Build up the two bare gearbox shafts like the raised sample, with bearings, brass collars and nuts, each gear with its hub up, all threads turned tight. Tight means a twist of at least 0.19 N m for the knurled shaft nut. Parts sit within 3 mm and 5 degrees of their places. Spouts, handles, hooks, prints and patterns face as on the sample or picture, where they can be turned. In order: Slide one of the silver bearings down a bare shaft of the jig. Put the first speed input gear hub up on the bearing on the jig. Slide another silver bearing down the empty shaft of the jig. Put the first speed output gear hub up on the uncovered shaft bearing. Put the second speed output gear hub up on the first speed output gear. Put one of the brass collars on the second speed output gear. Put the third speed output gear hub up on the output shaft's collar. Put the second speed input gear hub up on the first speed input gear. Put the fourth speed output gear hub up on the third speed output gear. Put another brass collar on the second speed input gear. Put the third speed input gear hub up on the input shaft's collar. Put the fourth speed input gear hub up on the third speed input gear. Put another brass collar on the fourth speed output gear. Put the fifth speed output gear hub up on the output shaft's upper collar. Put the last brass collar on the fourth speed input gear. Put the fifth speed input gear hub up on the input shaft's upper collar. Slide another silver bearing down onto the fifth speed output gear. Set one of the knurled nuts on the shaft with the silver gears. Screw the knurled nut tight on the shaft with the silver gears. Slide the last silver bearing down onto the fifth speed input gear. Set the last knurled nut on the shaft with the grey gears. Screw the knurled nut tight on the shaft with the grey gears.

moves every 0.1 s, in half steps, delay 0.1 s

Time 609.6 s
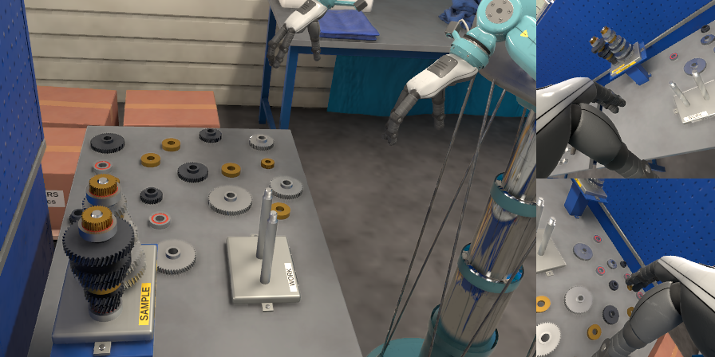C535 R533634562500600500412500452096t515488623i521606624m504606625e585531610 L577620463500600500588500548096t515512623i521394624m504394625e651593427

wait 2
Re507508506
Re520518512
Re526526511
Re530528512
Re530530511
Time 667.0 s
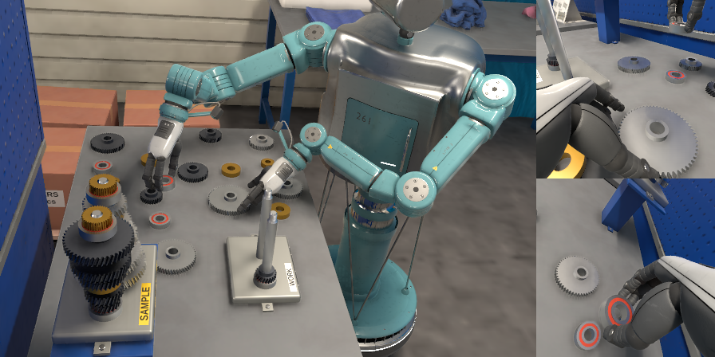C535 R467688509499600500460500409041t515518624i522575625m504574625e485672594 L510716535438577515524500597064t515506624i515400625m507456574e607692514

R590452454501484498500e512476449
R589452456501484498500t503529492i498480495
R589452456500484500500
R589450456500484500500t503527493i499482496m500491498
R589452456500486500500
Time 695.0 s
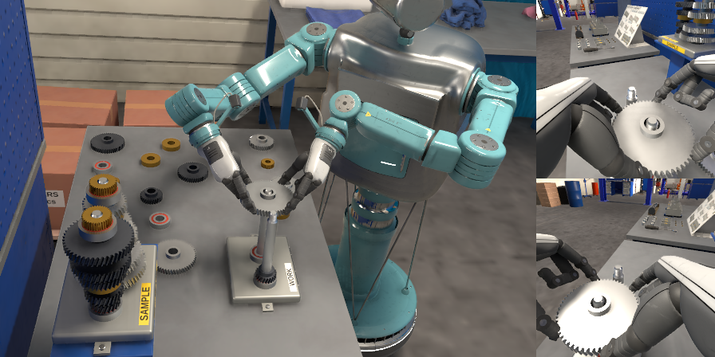C535 R510677483563577505508500400055t508500624i511595625m506545562e499665567 L526677484437578493488500599056t507501624i511405625m507455563e620648484

R515552500 L489550501
R515566500 L487564501e499532504
R515572500 L487570501e499534504
R515574500 L487570501e498538506
R515574500 L487572501e498540508
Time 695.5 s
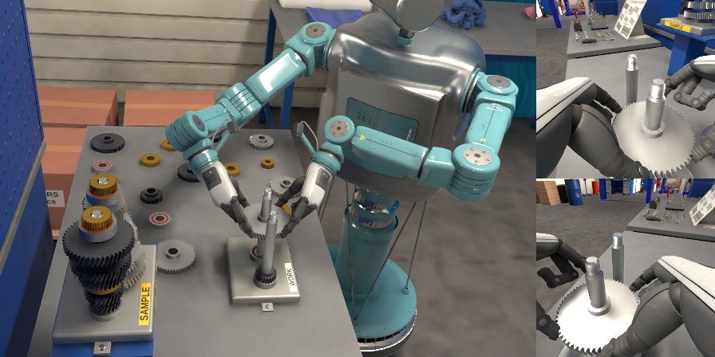C535 R510697483563577505509500400055t508500624i511595625m506545562e501673569 L526697484437578493488500599056t507501624i511405625m507455563e620657485

R515572500 L487570501e497538510
R515564500 L487562501e497534510
R515554500 L487550501e497528510
R515536500 L487532501e495518509
R513520499t505514502i504484502 L489516501t506483501i504515502
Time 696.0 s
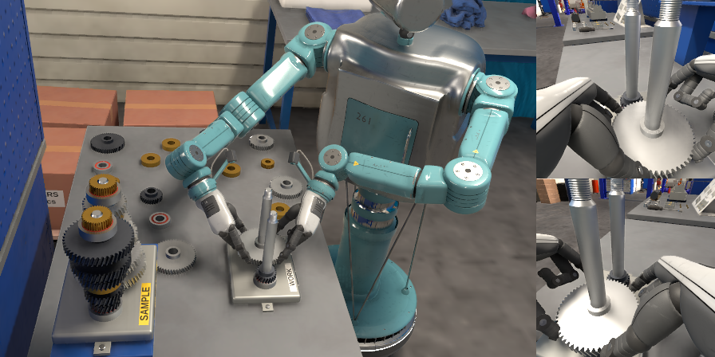C535 R510711483563577505509500400055t508500624i511595625m506545562e504678569 L526711484437578493488500599056t507501624i511405625m507455563e620665487

R509508498t501505501i501495501 L496504501t502494501i501505501
R502504499t500499500i500501500 L501502502t500501500i500499500
R494502498i500501500 L506502502t499502500i500499500
R490500499t499498500i500502500 L512500501t499502500i500499500
R488498499t499498500i500502500 L512496501t499503500i500498500
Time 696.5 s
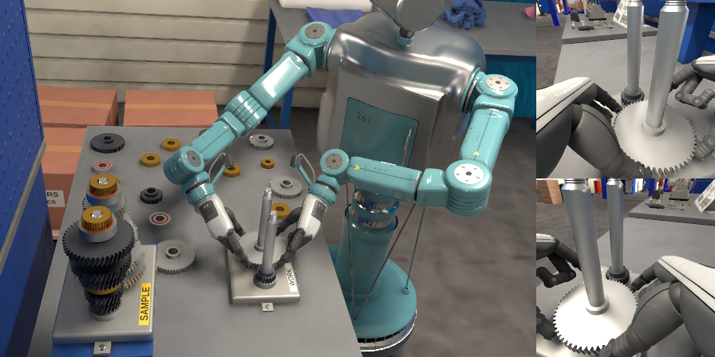C535 R508711482564577507510500401059t508497624i511597625m506545562e504675567 L528711484436577493489500599059t508503624i511403625m507455563e622666486

R490496499t502497500i501503500m500499504 L508494500t502504500i501497500m500501504
R492496500502508499500t504498500i502502500m500498507 L504490499t505503500i503498500m500502507
R494496500507520498500t505498500i503501501m500499509 L502486501500502500500t506502501i503499501m500502508
R493496504509528498500t504498500 L504476501502510499500t505501501m500500506
R492492508509532498500t503499500m500501505 L507466496504520495500i501500500m500499504
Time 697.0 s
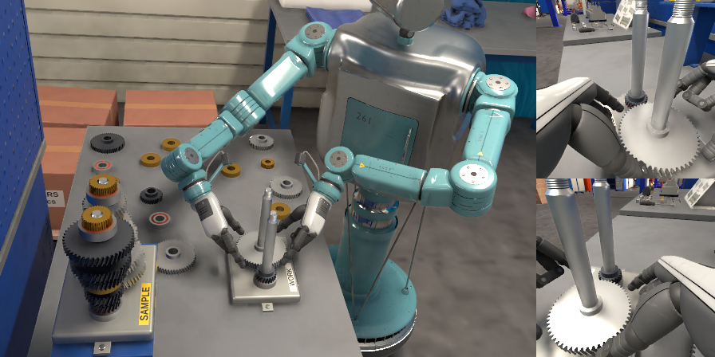C535 R506710482565576501495505400063t513494624i514600625m506543572e502678571 L529707485437577497494499600064t514507624i514400625m507457572e624664485

R490490514509534498500t502499500i501500500 L522462479506526493500e549458472
R487490517508534500500i501500500 L536460467508530492500i501500500
R486490519508532500500 L540460455508534492500m500500501
R488490520506532502500e480516548 L534460447508534494500t501499500i501504500
R488490520501534502500 L530462444505534497500t501497500
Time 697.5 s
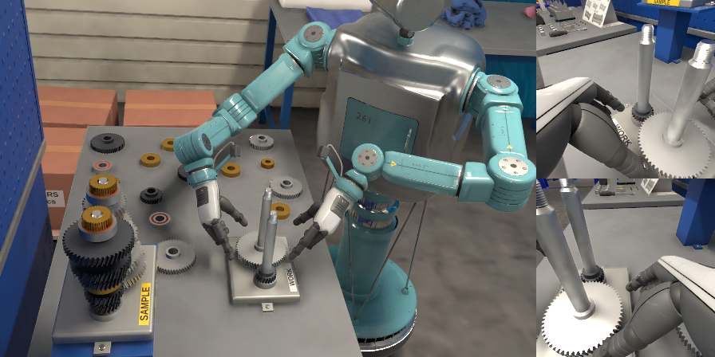C535 R503708487562577486465511407062t515493624i515598626m506544574e498685583 L538697475444581519523492597062t515506625i515403625m507456574e641654478

R490490522499534504500 L532462447504534499500t501497500i500503500
R492490523495534503500 L537462450504534501500t500499500i500501500
R490490522493534504500t500503500i500502499 L542462454501534504500t500496501i500506501m500500499e557470497
R490492522493534504500t500505500i500500499 L550466464500536506500t500499500i499500500m499500500
R492492521491534504500t500504500i500500499 L555472474498536508500t500498500i500503500
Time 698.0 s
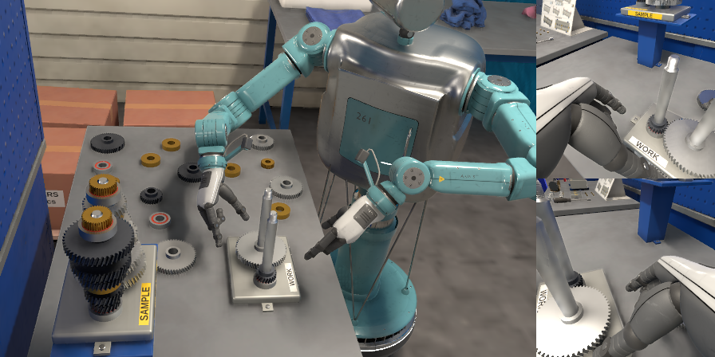C535 R500705492551578463437504422057t515497625i515595627m506544574e495691596 L549687464451578537552492585056t515502625i515406626m506456574e657646477

R495492517491530504500i500502499 L558486485495536509500t500493501i500507501m500500498
R496494513493526502500 L557504497495534509500t500487501i501514501m500500497
R496496505496516501500i500504498 L541518501495530509500t500502499i500495499m500500501
Rt500502500i500507498 L522528504496526507500
Rt500508501i499500500m500500499 L508520502497516503500
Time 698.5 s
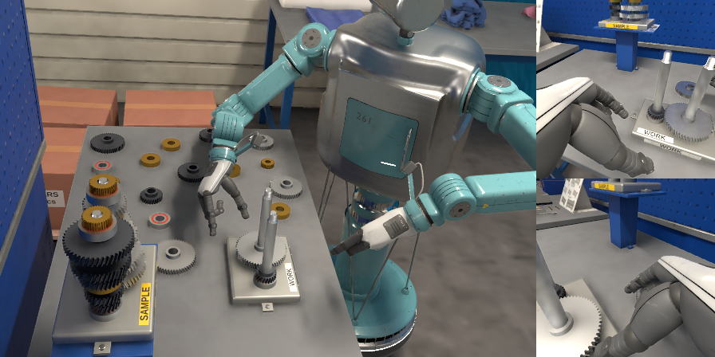C535 R499704493543576452426500433055t515499625i515594627m506544574e497695601 L560690463456576547573500568054t515500625i515406625m506456574e669651479

R500502500t500499500i500504498m500500501 L501508502
L499502502t500501500i500499500
Rm500500501
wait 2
Ri500504498
Rt500506501i500502500m500500499 B501501498
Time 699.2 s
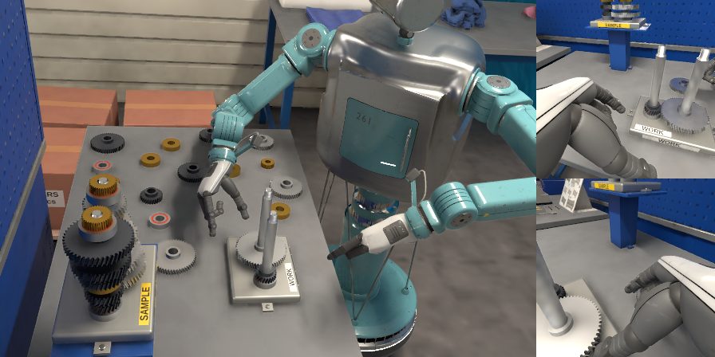C535 R499704493543577452426500433056t515498625i515593627m506544575e497695601 L560690463456577547574501568057t515502624i515404625m506456574e669652479

Rt500514501i500494501m500500497 B505507490
Rt501521501i501486502 B511516478
Rt501517500i501486502m500500497 B517524465
Rt500488498i500510497m500500502 B523532453
Rt499482499i499515497 B529539443
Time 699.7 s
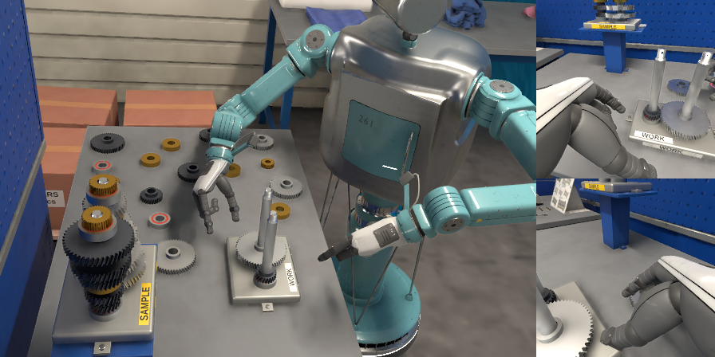C535 R494704494539576449421500439030t516517626i516582629m506544571e502695602 L552690459460577550579501561057t515502624i515404625m506456574e660652463

Ri499514497 B533544436
B536547430
B538548427
B539549426
Rt501504500i500504499 B538548428
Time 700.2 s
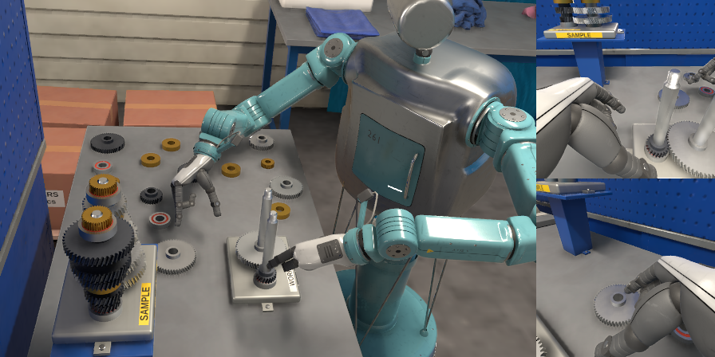C535 R478704499524576440408500462055t515498625i515593627m506544574e514695600 L525690450475577559592500539057t515502624i515404625m506456574e629652424

R500500500t501512501i500496501m500500497 B535545432
Rt501519501i500487502 B531541439
Rt500518500i500486501m500500497 B526535447
Ri500489500m500500497 B521528457
Rt500483499i500516497m500500503 L499498502500500500500 B515521469
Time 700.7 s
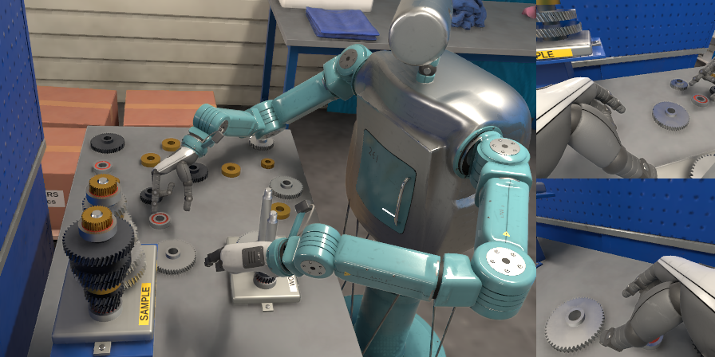C535 R464704506510577436401500485029t516517626i515580629m506544571e523695597 L499690447490577563599500516057t515502624i515404625m506456574e596652400

Rt500485499i500515497m500499503 B509513482
Rt500482499i500514497m500500504 L502498501
hold
hold
hold
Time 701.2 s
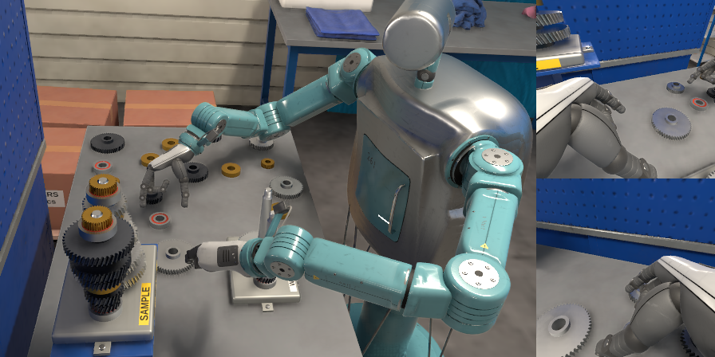C535 R462704508507576436401500489056t515499625i515595625m506544574e524695596 L494690448492577564599500511057t515502624i515404625m506456574e591652397

hold
hold
R505506491 L493506510490508506500
R511516476 L481514522479514509500
R518526459 L469526537472518511500
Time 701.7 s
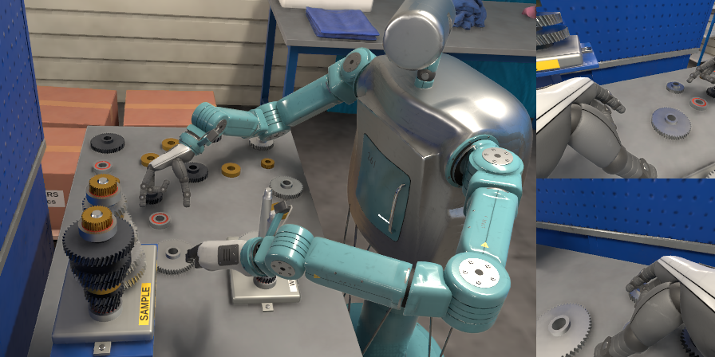C535 R463705506507577436401500489057t515498625i515596625m506544574e525696595 L492692450493581559600504506057t515502624i515404625m506456574e588652398

R522532450 L460534547472520511500
R523536446 L451542555477516508500
R522536450 L445548562486510506500
R517532463 L443552563498502501500e437522553
R510526480 L446554560509494498500e443528555
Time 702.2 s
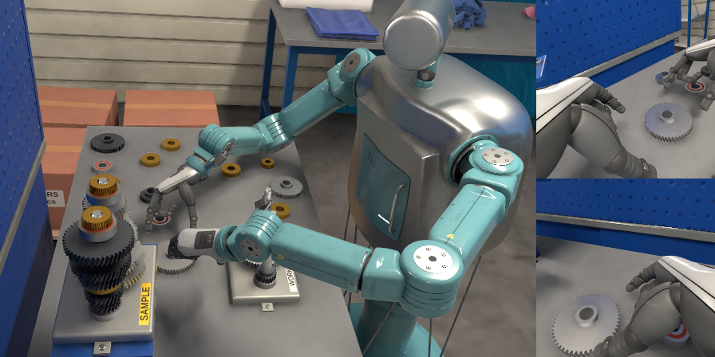C535 R468714493507577436401500489057t515498625i515596625m506544574e528701586 L479704464494589546599510493057t515502624i515404625m506456574e572656409

R504514493 L454556547519486493500
R501504498 L463554535526482489500
L478544519528480489500
R500500500 L490534507524482490500
L496518501514488494500
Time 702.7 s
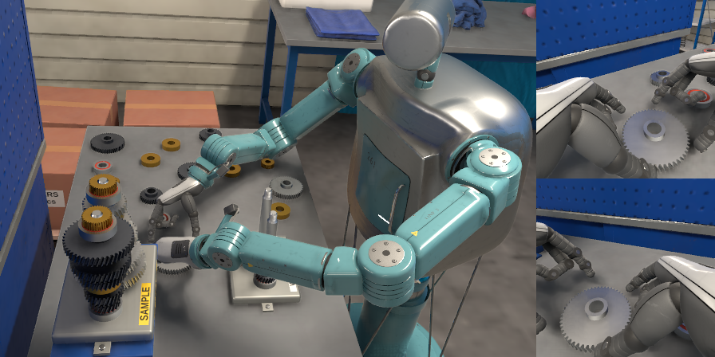C535 R469716492507577436401500489057t515498625i515596625m506544574e528702585 L471716473494578562600501509057t515502624i515404625m506456574e565666419

hold
hold
hold
R499508498 L500506500499500502500
R499516496 L499514502
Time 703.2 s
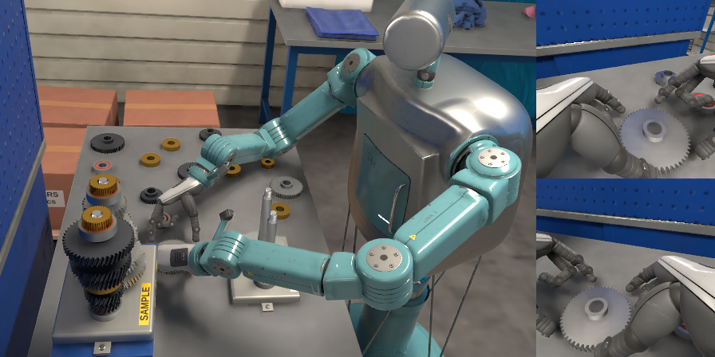C535 R469717492507577436401500489057t515498625i515596625m506544574e528702585 L471717473493577564599500511057t515502624i515404625m506456574e565667420

R499518496 L499518502
R499514496500502500500t500502500i500496500 L499516502t500498500i500504500
R501512498t500504500i500494500 L499512502t500495500i500506500
R500508500t500504500i500494500 L499506502i500506500
R500504500t500504500i500494500 L499502502t500496500i500506500
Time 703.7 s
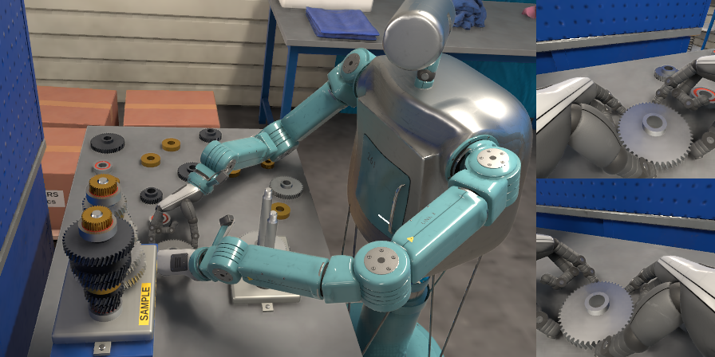C535 R469720491506577436401500490052t515501625i515591625m506544574e530703584 L471720474493577564599500511051t515498625i515409625m506456574e565669421

R501500496t500502500i500496500 L501500504t500496500i500501501
R502500492t500509501i500490501m500500498 L500500508t500494501i500507501m500500499
R501500490t501517501i501484501m500500497 L499500510t501488500i501514500m500500497
R502498486t502519500i502482500m500500497 L498500514t502482500i502521499
R502500484t503519500m500500497 L499500518i502519500m500500497
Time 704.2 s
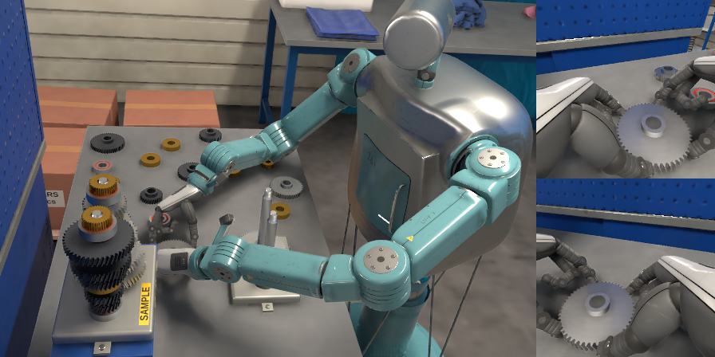C535 R468720491506577436400500491049t513501624i514588626m506544571e529703583 L470720474492577563599500512049t513497624i513411625m506456572e565669421

R505500483m500500497 L498500520t504482500m500500497
R505500481m500500497 L500500523i503518500m500500497
Rt505518500m500500497 Lm500500497
R507500483
R507496483t504518501i503482500m500500497 L502496521t507483500m500500497
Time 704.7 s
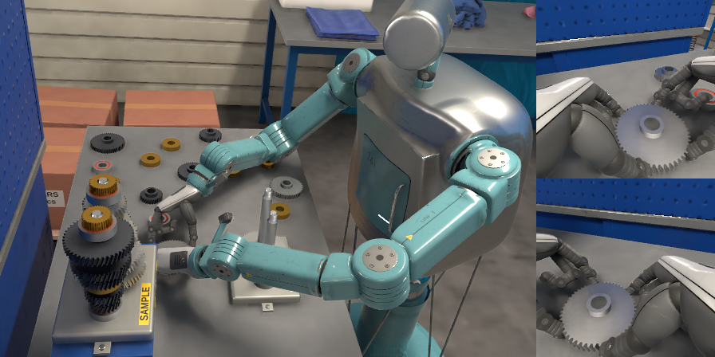C535 R468720490506577437400500491049t511502624i513589625m506544567e529703582 L470720474492577563599500512049t511497624i512411625m506456567e564668421

R506490485498496499500 L502492521502502501500
R502478484498486499500m500500497 L502478521502492501500m501500497e496474493
R498462485498476501500 L504462522504482501500e498460485
R494446486496472501500 L504446524503478503500t507482500m500499498
R489434489496470501500t507517501m500501499 L499436527504478501500
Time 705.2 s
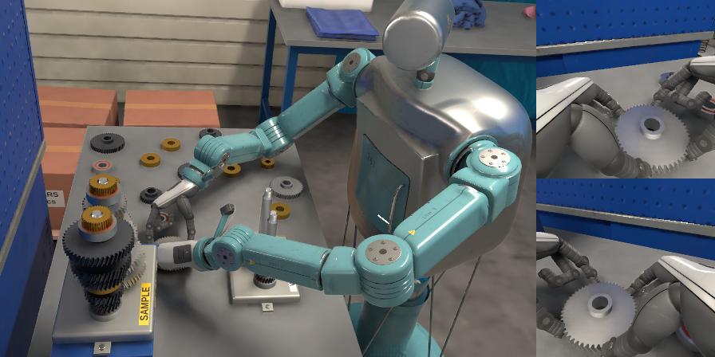C535 R467713490515578439403501477049t509502624i512589625m506544564e524698583 L471712475483577561597501526049t511497624i512411625m506455564e565662418

R482424491498470501500 L488424528504476501500
R477418492498470499500 L483418531501476502500
R477414494496470499500 L481414532501476502500e478468519
R478412496496470501500 L480412534504476501500e475462524
R482412497496470501500 L482412536504476501500e472462527
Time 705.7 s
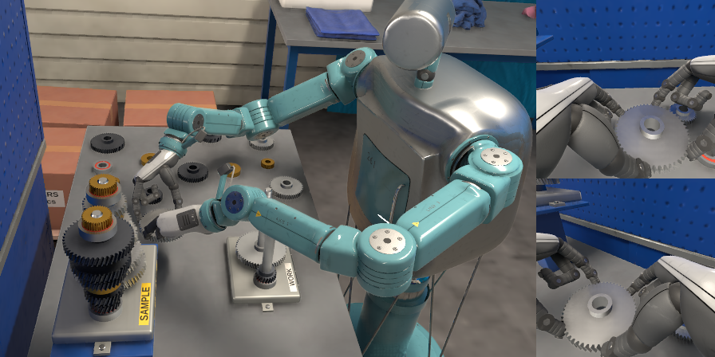C535 R459692492529578444411500454049t509503624i512590625m506545563e513684581 L466692479469577555587500549049t510497624i512411625m506455563e562655419

R488414497498470499500 L488414536501476502500t509482500m500500499e471462529
R496414499498470499500 L494412538501478502500t505482500e475460530
R508412500496470499500 L504412538501478502500e477456531
R527416501496470499500 L522416539501476502500e482456526
R540424499498468499500 L535424539501476502500e485458523
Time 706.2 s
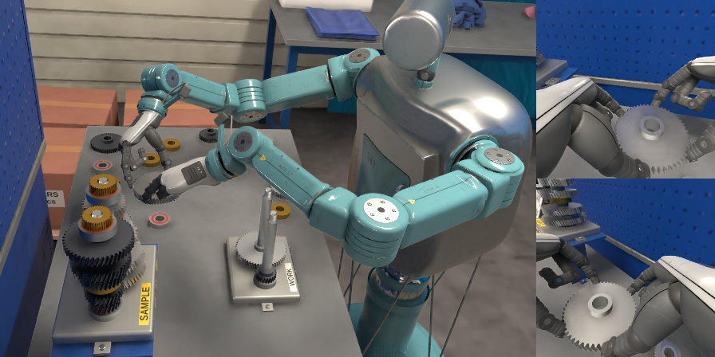C535 R458672496542577452424500435049t509503624i512590625m506545563e506669577 L468671484456577546573501568049t509497624i512411625m506455562e557645425

R549434497498468499500t508516500 L540434534501476502500
R549446495498468499500 L539444532501476502500
R538458492498468499500t506517500 L528458526501476502500
R526468489499470498500 L512470522501478502500
R518482486499478498500 L501482517501488502500
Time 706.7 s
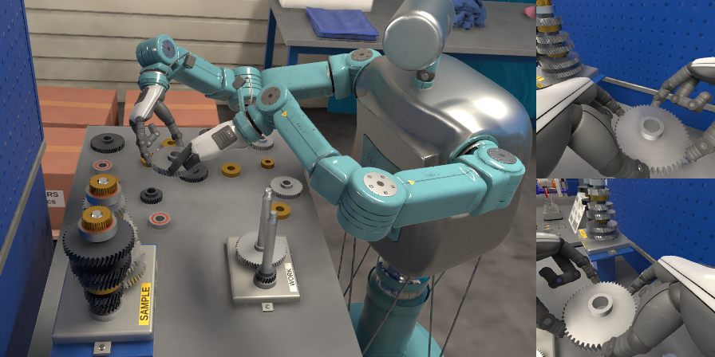C535 R464661497551577463441500419049t509503624i512590625m506545563e503660573 L476661488447577535556501583049t509497624i512411625m506455562e554637431

hold
hold
L493496510501502502500
hold
hold
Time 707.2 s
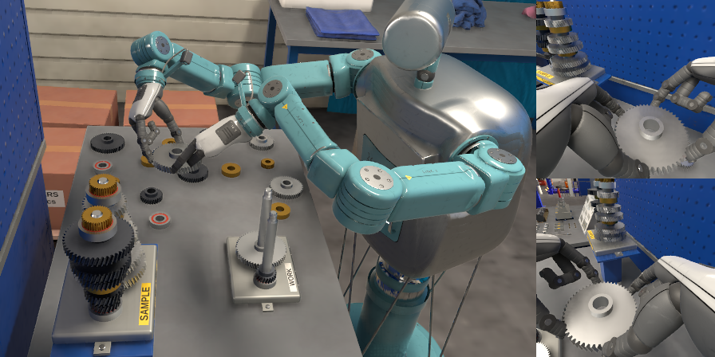C535 R464661497552577463442500419049t508503624i512590625m506545563e503659572 L477661488447577534554500584049t509497624i512411625m506455562e554637432

B499499501
B495495508
B489488521
B481479535
B473470548
B468463558
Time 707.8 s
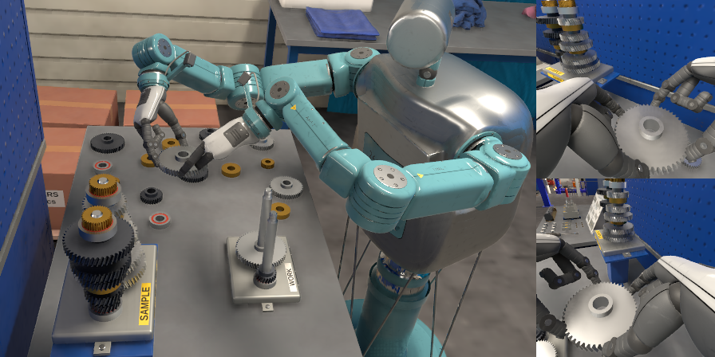C535 R473661492555577469451501413049t508503624i512590625m506545563e504659571 L485661485444577529546500589049t509497624i512411625m506455562e568637437

L493494510 B464459566
B462456570
B462455572
B464457570
B466461564
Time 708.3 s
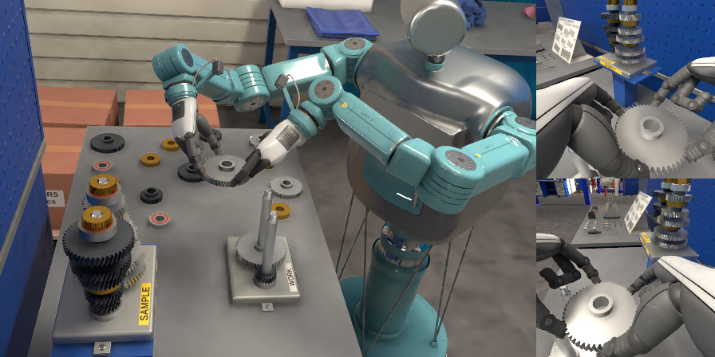C535 R494661486561577483473500404049t508503624i512590625m506545563e506659569 L509661481438577515523500597049t509497624i512411625m506455562e603637456

B470466555
R518496497 B476473545
B483481532
B490489517
hold
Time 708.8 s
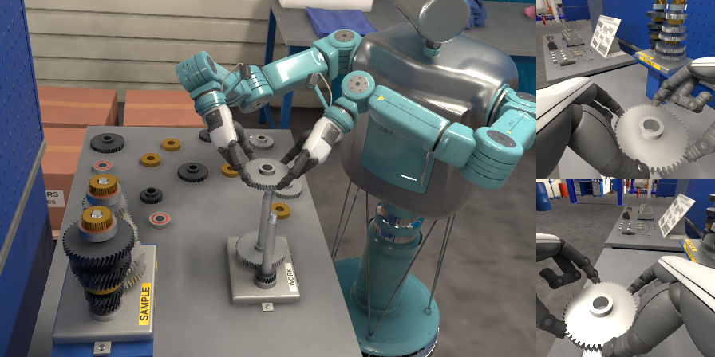C535 R511661484563577494490500400049t508503624i512590625m506545563e507659568 L525661482437577503506500600049t509497624i512411625m506455562e620637472

hold
hold
hold
hold
hold
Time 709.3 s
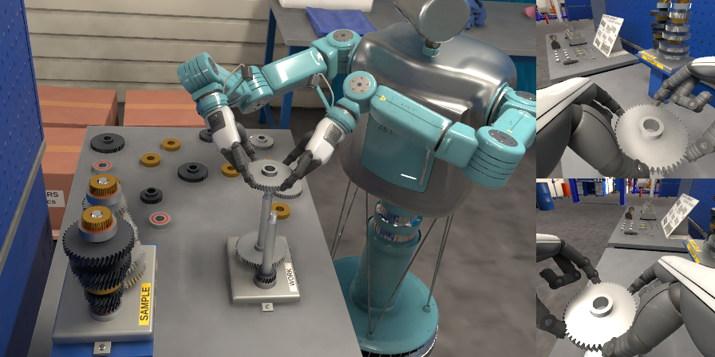C535 R510661484563577494490500401049t508503624i512590625m506545563e507659568 L525661482437577503506500600049t509497624i512411625m506455562e620637471

hold
R519516497 L491514504
R521534498 L491532504
R519534497 L491534504
R519522499 L490524506
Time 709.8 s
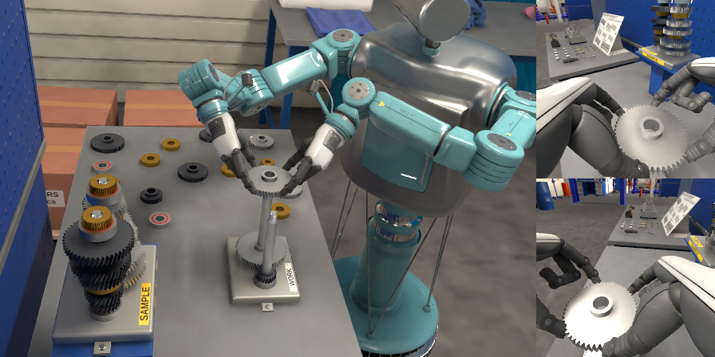C535 R510667484563577494490500400049t508503624i512590625m506545563e507662569 L525667482437577503506500600049t509497624i512411625m506455562e620640471

R519518499 L490518506
R519520499 L488518505
R519522497 L489520503
R519522499 L489522503
R519524499 L490524506
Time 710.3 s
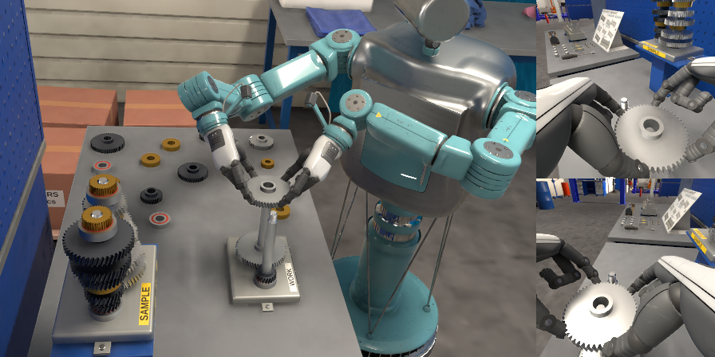C535 R511672484563577494490500400049t508503624i512590625m506545563e508666570 L525672482437577503506500600049t508497624i512411625m506455562e620644471

R519526499 L488526505e495508503
R518534497 L487534503
R518542497 L489538503
R518556497 L489556503
R518572497 L486572504
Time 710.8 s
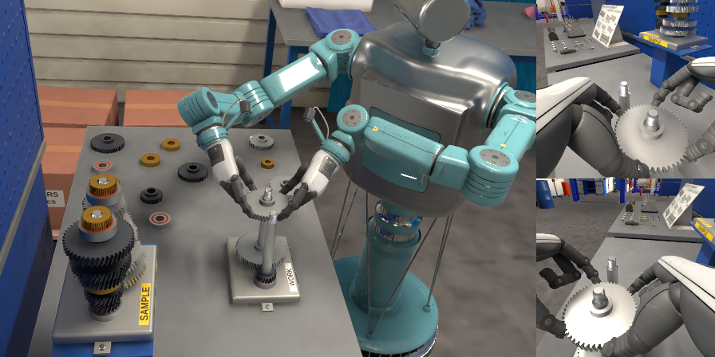C535 R511685484563577494490500400049t508503624i512590625m506545563e509672572 L526685482437577503506500600049t508497624i512411625m506455562e621649470

R517580499 L488580505e496542507
R517578499 L488578505e495538509
R517570499 L489568503e495536509
R518558497 L487556503e495532509
R518540497 L487538503
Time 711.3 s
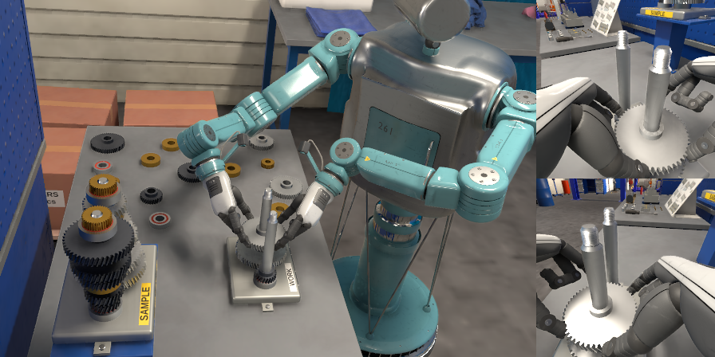C535 R511704484563577494490500400049t509503624i512590625m506545563e512680574 L526704482437577504506500600049t508497624i512411625m506455562e621659472

R517522499t505512501i503485501 L488520505t505487501i503514500
R511510499t502504500i501495500 L493506504t502496501i501505501
R504506499t500499500i500501500 L501502502499502502500t500501500i500499500
R498504499t500499500i500501500 L506502502t499501500i500499500
R492500500500496500500t499498500i500502500 L510500501t499502500i500499500
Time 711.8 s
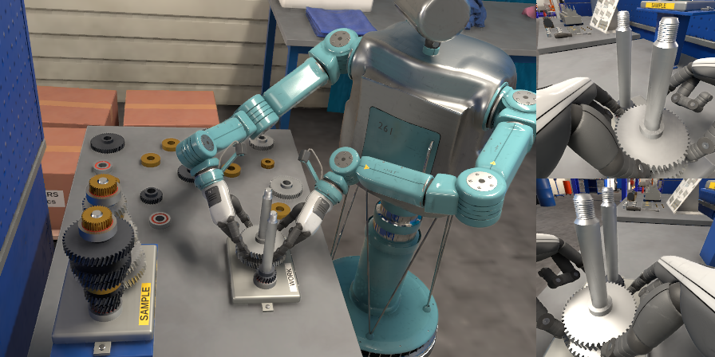C535 R510706484564577495492500400052t509502624i512592625m506545563e513680573 L527705483436577504506500600052t509499624i512409625m506455562e622661472

R490498499t499498500i500502500 L513498499t499503500i500498500
R492494500t502498500i501503500m500499503 L511496499t500504500i500496500
Rt504498500i502502500m500499506 Lt503502500i501496500m500501505
Rt505498500i503501500m500500506 Lt505501500i502497500m500502507
Rm500500506 Lt505500500i502499500m500501508
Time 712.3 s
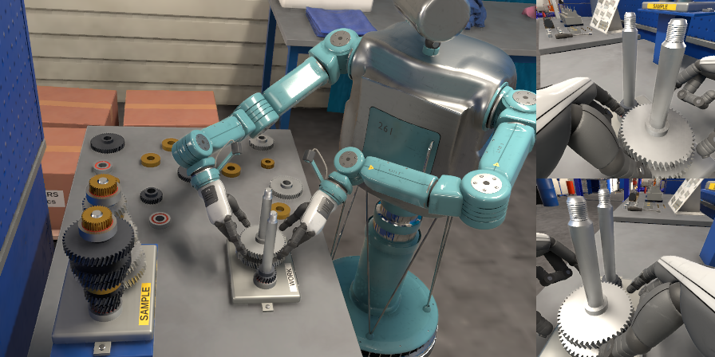C535 R509705484564577496493500400055t512499624i514595625m506544568e512679572 L528705483436577504507501600057t511502624i513405625m506456567e624661471

Rt502499500m500500505 Lt504500500i502500500m500500506
R498500501t502500500 Lm500500505
R493496504499504502500m500500502 L504494501499502496500m500500503
R487494509501506502500 L510490507500506492500
R475492522501508504500m500500501 L514482525501508490500
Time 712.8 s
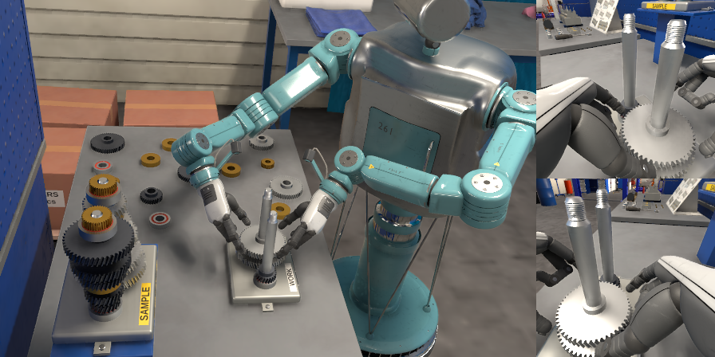C535 R507704485563577494491500400056t515498624i515595625m506544573e512679573 L529704483438578505509501600056t514502624i515405625m506457574e624660470

R462492539503510505500 L517478544499508487500e487476503
R450494561503512505500 L514476568499506487500e471474513
R442496575501512504500t500504500i500495500 L514480585500508485500t501501500i501499500e463482521
R439500583501512504500t500506500i500493500 L511486594502518486500t501506500i501494500e465488521
R441502583503510505500t500506500i500493500 L509494594503528488500i500494500e472492519
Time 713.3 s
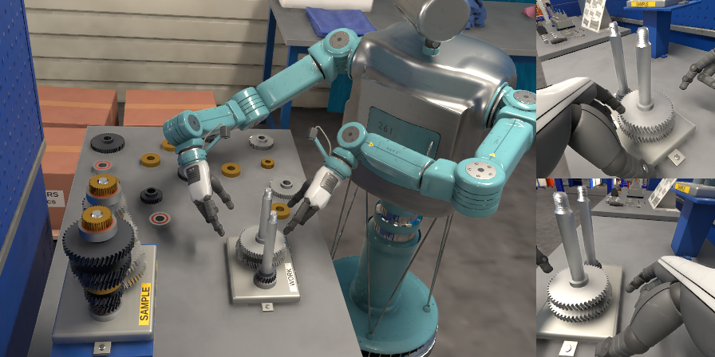C535 R492703503558581488479501402049t515503624i515590625m506544574e506682589 L534699504450586512521498598062t515506624i515401625m506457574e617655473

R443504584503510505500t500506500i500494500 L505500593503534490500e479496517
R443504584503510505500t500502500i500497500 L505504593504536493500e481500515
R443506586503512505500t500506500i500493500m500500499 L505512593505536497500e481506515
R443506584503512505500t500503500i500499500m500500501 L504518590504536499500e483514516
R445506584501510504500t500505500i500495500m500499500 L504522590506534502500e482518520
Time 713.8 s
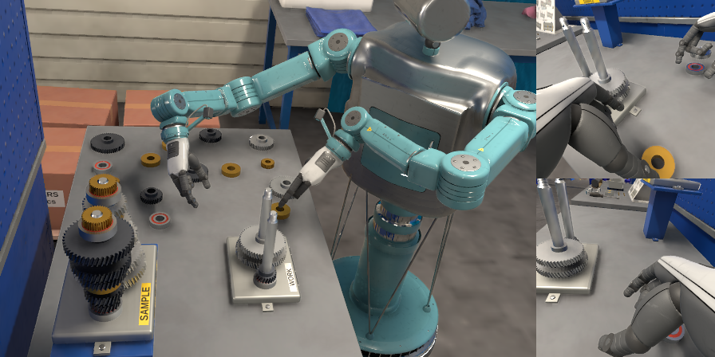C535 R478705523553583485470502405039t515509624i515583625m506544574e502682608 L536701527459587528548495587066t515508624i515399625m506457574e612656478

R445506584502510507500t500501500i500502500m500500501 L503526592505532505500e481522522
R445510584502510507500 L504534588504530507500e483528524
R445510584503512505500t500499500 L503540584504530509500e489548526
R447510587503512505500 L503542571503530511500e504570522
R447512587503510505500 L501542554501528511500e516578517
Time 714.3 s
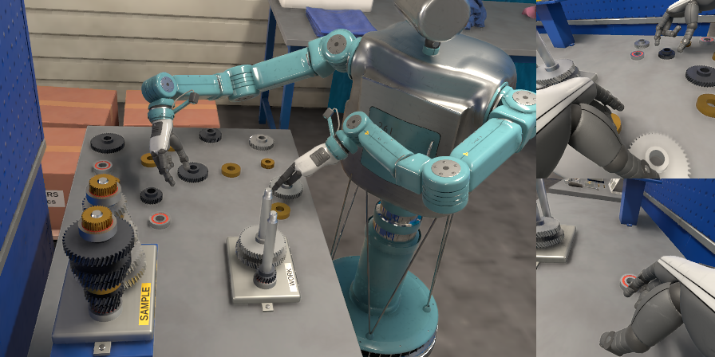C535 R462707548546587481459501409040t515509624i515584625m506544575e502679624 L537711552464583543573497568066t515508624i515399625m506457574e609667484

R447512585503510505500 L501536534499524510500e519554507
R445514584503512505500 L501528519500520508500
R445516584502512507500 L500514506501512504500
R448518581502510507500
R455520572503510505500
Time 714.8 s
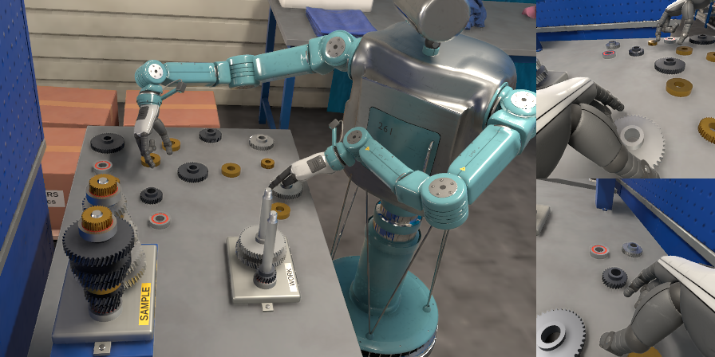C535 R448712570539589478450500413040t515509624i515584625m506544575e503676633 L537716555465581547581501559066t515508624i515399625m506457574e612674485

R464522561503512505500
R476522541503510505500 L500500500
R487520523503508505500
R493512510
hold
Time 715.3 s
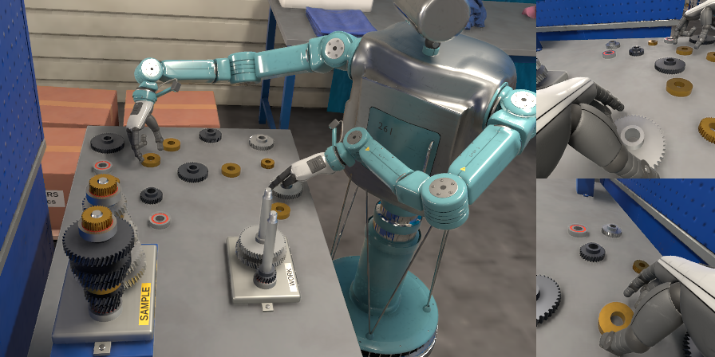C535 R443716578535591477444500417040t515509624i515584625m506544575e504675636 L537716555465581547581501559066t515508624i515399625m506457574e612674485

hold
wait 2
R501514498 L498514499
R499526498t500503500i500496500 L498526499t500495500i500504500
R499524498t500509500i500491500 L498524499t500490500i500510500
R500512500t500504500i500496500m500500499 L500512500502502501500t500494501i500506501
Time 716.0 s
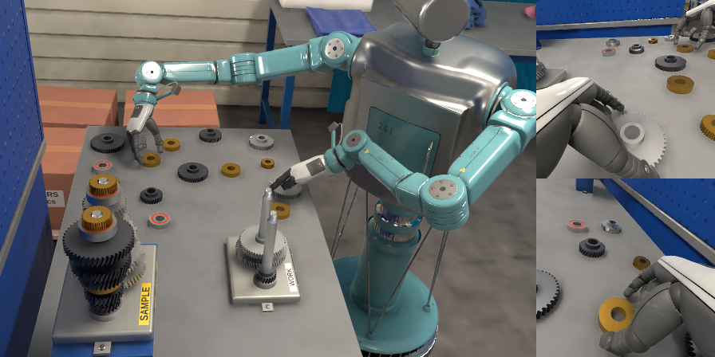C535 R443720578535591477444500417037t515511624i515582625m506544575e504677635 L537720555465581547581500559061t516505624i515402625m506457574e613677486

Rt501516498i502485498m500500497 Lt500483502i501516502m500500498
Rt502528494i503472494 Lt501467500i502532500m500500497
R500502500t504538488i505462488m500500497 L500504500t501456496i503543496m500500497
Rm500500497 Lm500500497
Rt504540487i503462486m500500497 Lt501457495m500500497
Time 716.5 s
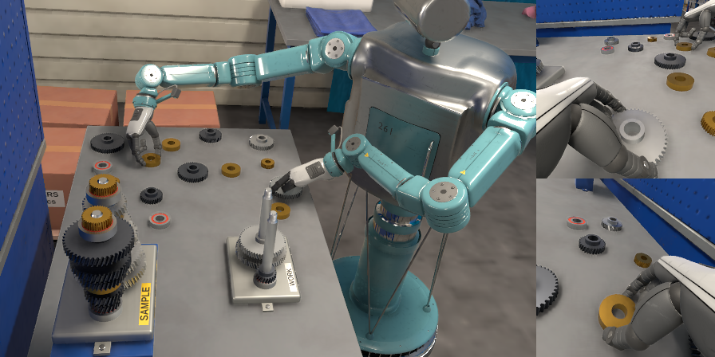C535 R443720578535591477444500417028t515517624i521576625m506544571e504677635 L537720555465581548581500558054t516501625i516407626m506457571e613677485

R501500498m500500497 Li502542495m500500497
R501492498m500500497 Lm500500497
R504482495498500499500t504536489i504466489m500500497 L500502500498498499500
R511462484t503530492i505472493m500500497e500484516 L500498500498492499500m500500497
R523448471t502526494i504476495m500500497 L503490497501484498500
